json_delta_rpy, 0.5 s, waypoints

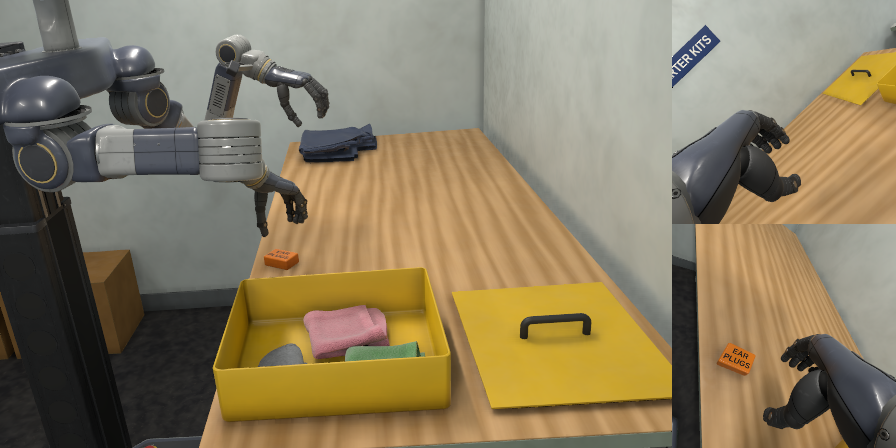R 374 101 137, 1 1 -100, 64 77 2, 69, tips 15 4 124, 21 89 125, 4 89 125, -12 90 122, -27 88 110. L 448 286 329, 32 -8 -94, -91 24 -34, 46, tips 15 -16 124, 21 -77 126, 4 -78 126, -13 -78 121, -28 -80 109. Base. Camera 561 -1159 639, -5 93 -38, 100 2 -8

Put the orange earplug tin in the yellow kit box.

{"right": {"position": {"x": -20.9, "y": 80.9, "z": -69.3}, "rotation": {"roll": -0.8, "pitch": 0.7, "yaw": 8.3}, "grip": 0.73, "thumb": {"thumb_x": 0.0, "thumb_y": 0.5, "thumb_z": 0.0}, "index": {"index_x": 0.0, "index_y": 0.2, "index_z": 0.0}, "middle": {"middle_x": 0.0, "middle_y": 0.2, "middle_z": 0.0}, "ring": {"ring_x": 0.1, "ring_y": -0.4, "ring_z": 0.0}, "little": {"little_x": -0.9, "little_y": 3.5, "little_z": -1.4}}, "left": {"position": {"x": 0.6, "y": 0.3, "z": 0.8}, "thumb": {"thumb_x": 0.1, "thumb_y": 0.2, "thumb_z": 0.0}, "index": {"index_x": 0.0, "index_y": 0.6, "index_z": 0.0}, "middle": {"middle_x": 0.0, "middle_y": -0.1, "middle_z": 0.0}, "ring": {"ring_x": 0.0, "ring_y": -0.2, "ring_z": 0.0}, "little": {"little_x": 0.1, "little_y": -0.2, "little_z": 0.0}}, "base": {"forward": -0.1, "left": 0.2, "turn_left": 0.0}}
